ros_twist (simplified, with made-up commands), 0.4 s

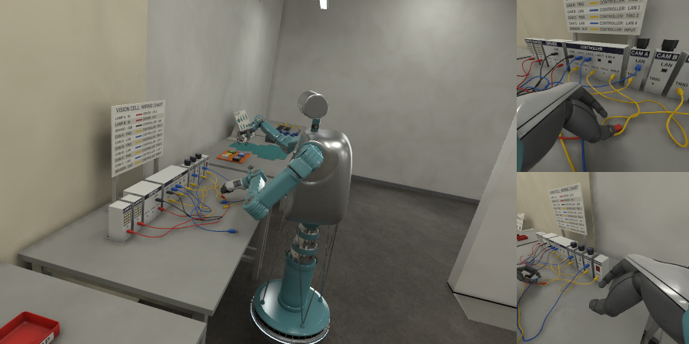R 517 -401 233, -22 63 -74, 94 34 1, 16, tips 15 25 125, 15 69 125, 6 43 74. L 474 13 47, 47 -48 -74, -72 -69 0, 10, tips 15 -29 124, 15 -65 125, 6 -44 74. Base. Camera 49 1510 694, 16 -94 -31, -97 -22 14

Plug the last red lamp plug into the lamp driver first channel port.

right_twist: {linear: {x: -0.001, y: -0.001, z: 0.000}, angular: {x: 0.00, y: 0.00, z: 0.00}}
right_gripper: {position: 0.016}
right_thumb: {thumb_x: 0.000, thumb_y: 0.000, thumb_z: 0.000}
right_index: {index_x: 0.000, index_y: 0.000, index_z: 0.000}
right_middle: {middle_x: 0.000, middle_y: 0.000, middle_z: 0.000}
left_twist: {linear: {x: 0.025, y: -0.027, z: -0.066}, angular: {x: 0.01, y: 0.02, z: -0.02}}
left_gripper: {position: 0.010}
left_thumb: {thumb_x: 0.000, thumb_y: 0.003, thumb_z: 0.001}
left_index: {index_x: 0.000, index_y: -0.002, index_z: 0.000}
left_middle: {middle_x: 0.000, middle_y: 0.000, middle_z: 0.000}
cmd_vel: {linear: {x: 0.000, y: 0.000}, angular: {z: 0.000}}
